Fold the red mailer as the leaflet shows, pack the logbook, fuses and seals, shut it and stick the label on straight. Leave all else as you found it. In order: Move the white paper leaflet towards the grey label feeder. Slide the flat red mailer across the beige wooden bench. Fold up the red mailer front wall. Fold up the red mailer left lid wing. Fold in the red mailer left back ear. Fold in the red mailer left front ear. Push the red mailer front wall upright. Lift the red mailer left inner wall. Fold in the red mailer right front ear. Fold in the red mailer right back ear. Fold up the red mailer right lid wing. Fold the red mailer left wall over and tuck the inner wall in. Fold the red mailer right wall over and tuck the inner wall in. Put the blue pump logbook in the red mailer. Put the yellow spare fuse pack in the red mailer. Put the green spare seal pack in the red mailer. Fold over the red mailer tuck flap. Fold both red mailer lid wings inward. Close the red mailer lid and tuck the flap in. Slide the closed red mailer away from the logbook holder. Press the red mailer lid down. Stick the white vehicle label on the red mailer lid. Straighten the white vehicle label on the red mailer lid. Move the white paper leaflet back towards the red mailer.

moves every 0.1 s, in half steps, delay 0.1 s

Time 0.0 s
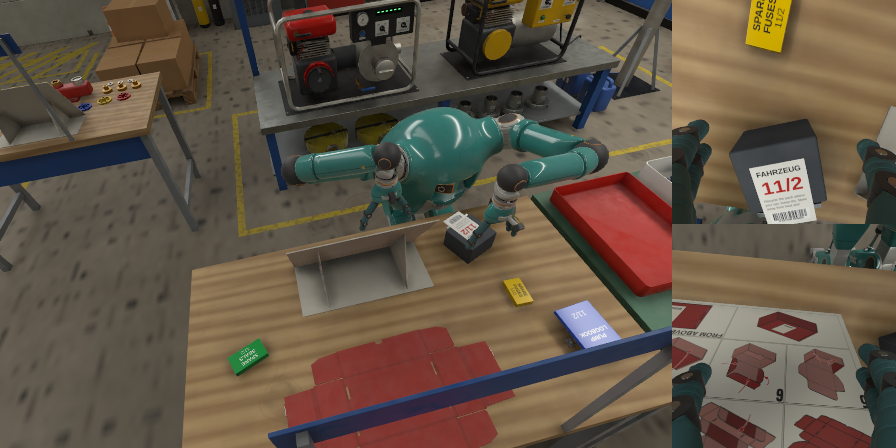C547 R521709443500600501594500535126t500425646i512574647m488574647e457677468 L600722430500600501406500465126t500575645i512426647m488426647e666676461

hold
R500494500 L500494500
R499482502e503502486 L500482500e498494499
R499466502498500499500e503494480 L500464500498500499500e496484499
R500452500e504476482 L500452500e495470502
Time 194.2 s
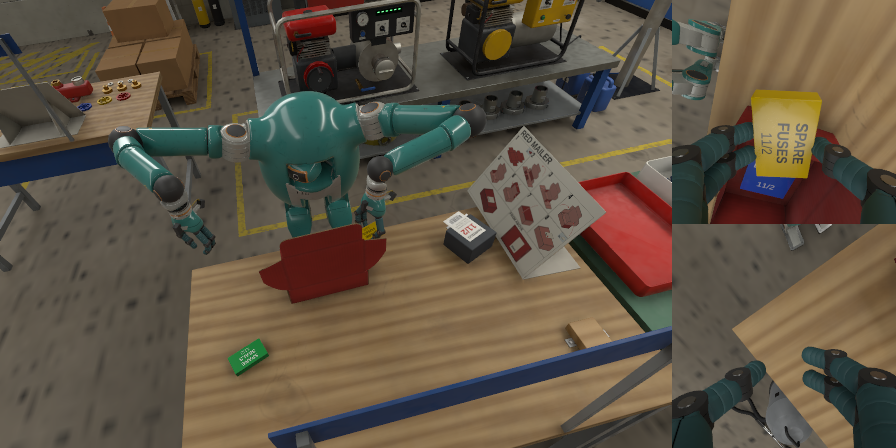C547 R380715430500600500595500470032t500475645i512524647m488524646e329653485 L507724444485598492550501413047t500532645i512468647m488468646e584654483

L411498448497532503500
L415498443497530503500
L422500446499528504500e432510441
L451500465
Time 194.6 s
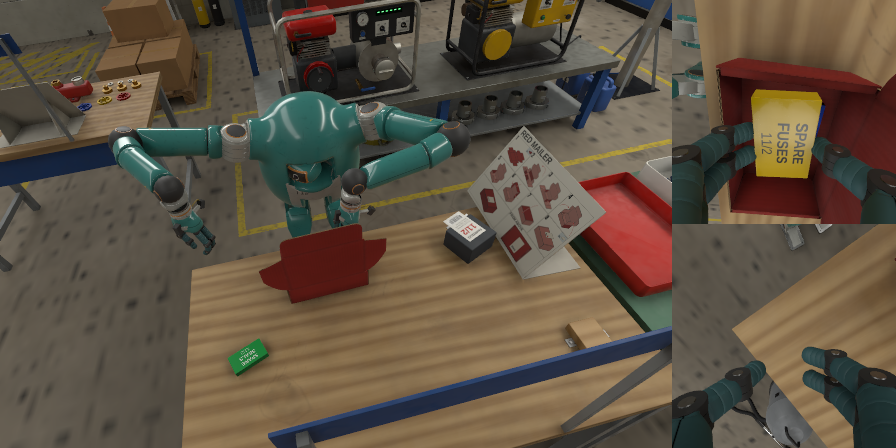C547 R380715430500600501595500470032t500475645i512524647m488524646e329653485 L487723433481598495528500404046t500532645i512468647m488468646e569656465

L483500487499506502500
hold
hold
L500500500
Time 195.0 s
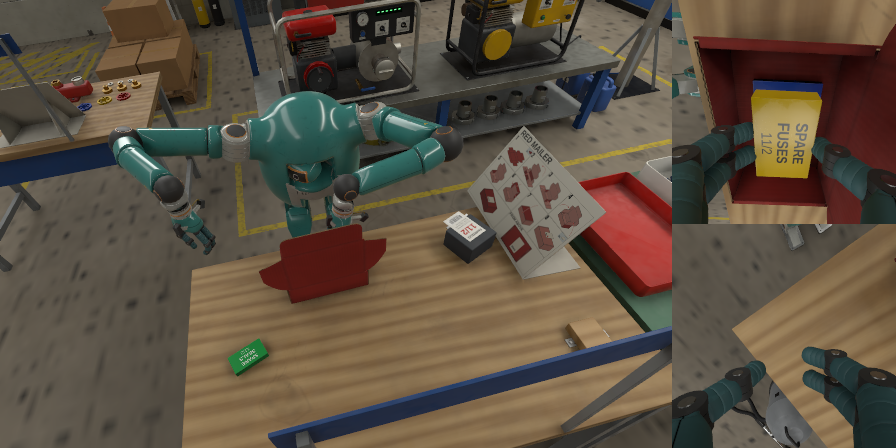C547 R381715430500600501595500470032t500475645i512524647m488524646e329653485 L483723430480598496523501403046t500532645i512468647m488468646e563657461

hold
hold
L501500498
hold
hold
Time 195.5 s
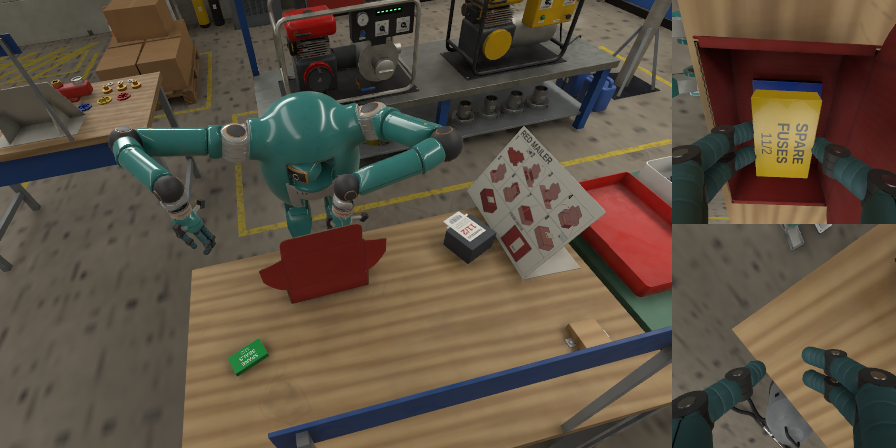C547 R380715430500600501595500470032t500475645i512524647m488524646e329653485 L483723430480598496523500403046t500532645i512468647m488468646e563657461

hold
L499524502
L499548504
L499564504
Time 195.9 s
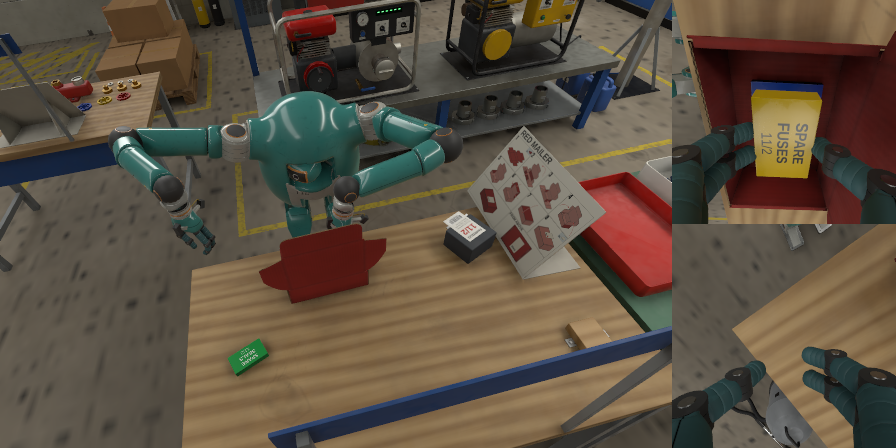C547 R380715430500600501595500470032t500475645i512524647m488524646e329653485 L483727430480598496523500403046t500532645i512468647m488468646e563658461

L500566500
L500562500
L500556500
L501544498e496518494
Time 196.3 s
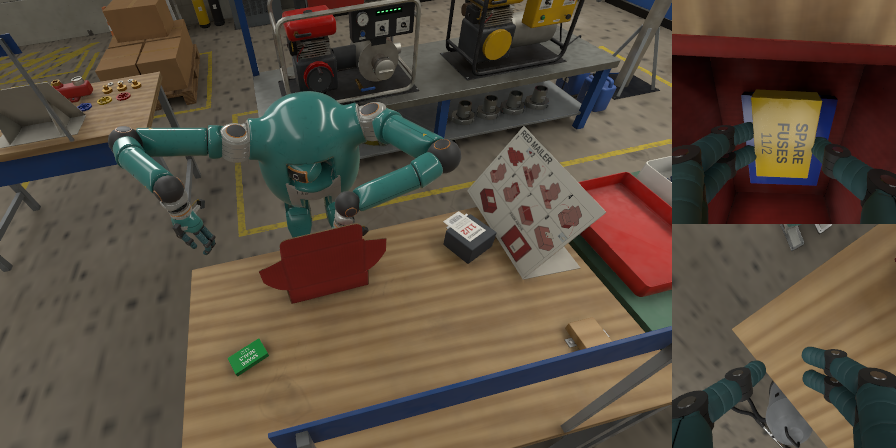C547 R380715430500600501595500470032t500475645i512524647m488524646e329653485 L483742431480598496523501403046t500532645i512468647m488468646e563667458

L501530496
hold
L500504500
hold
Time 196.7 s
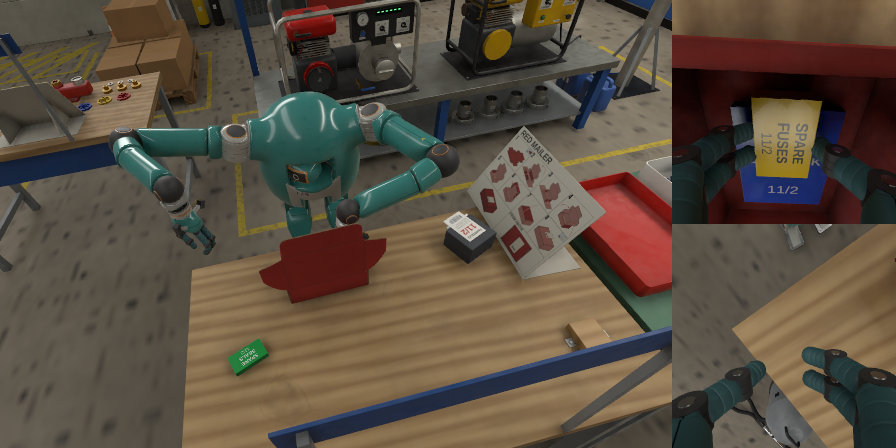C547 R380715430500600501595500470032t500475645i512524647m488524646e329654485 L483746430480598496523500403046t500532645i512468647m488468646e562668458

hold
Lt500490498i500508499m500508499
Lt500497500i500503500m500503500
Lt500501500i500499500m500499500
Lt500502500i500498500m500498500
Lt500503500i500497500m500497500
Lt500504500i500496500m500496500
Lt500505500i500496500m500496500
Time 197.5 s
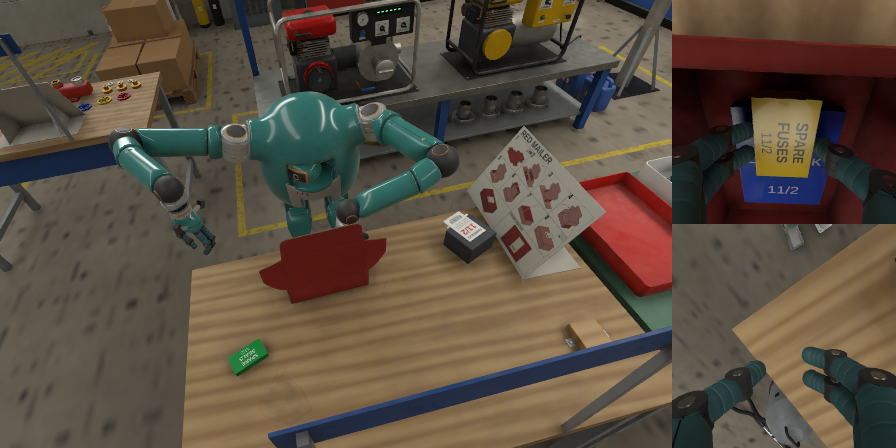C547 R380715430500600501595500470032t500475645i512524647m488524646e329654485 L483746430480598496523500403053t500535646i512466647m488466647e562668458

Lt500503500
hold
hold
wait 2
R519506466498488499500t500491500i500509500m500509500 L500472500
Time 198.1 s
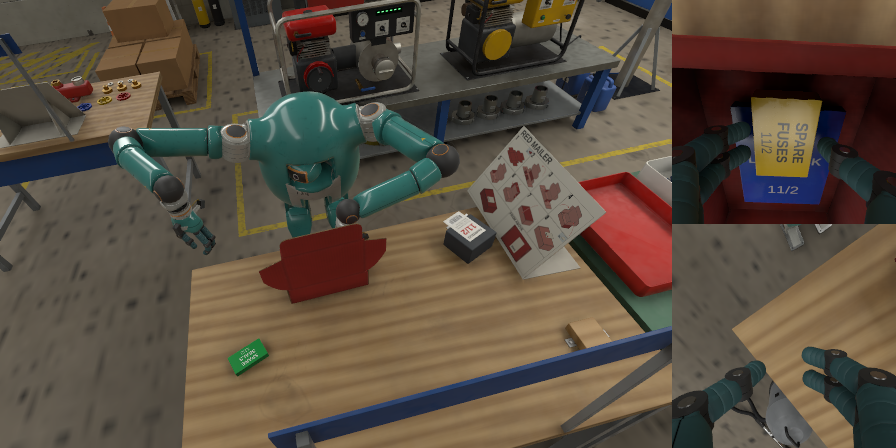C547 R380715430500600501595500470032t500475645i512524647m488524646e329654485 L483746430480598496523500403059t500539646i512462647m488462647e562668458

R538512433494474500500t500483500i500517500m500517500 L500440500
R545516419492470499500t500476500i500524500m500524500 L500416500
R543516418492470499500t500475500i500527500m500526500 L503408503500502500500
R542516420492470499500t500473500i500527500m500523500 L522420510499514497500
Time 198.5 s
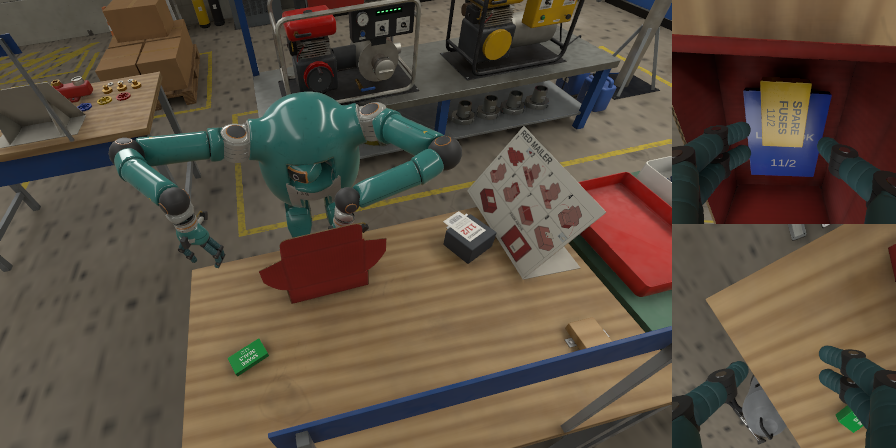C547 R388718417502600497599498487072t500455646i512543647m488544647e333656474 L483732430480598495523500403059t500539646i512462647m488462647e563663459

R544516422492470499500t500477500i500523499m500519500 L546446515498526495500
R544516420491470501500t500488500i500514499m500514500e543514437 L575468521496542492500e549478546
R545514419491470501500t500494500m500509500e545512442 L595480526497554490500
R544512420492470499500t500497500 L603484532498558489500
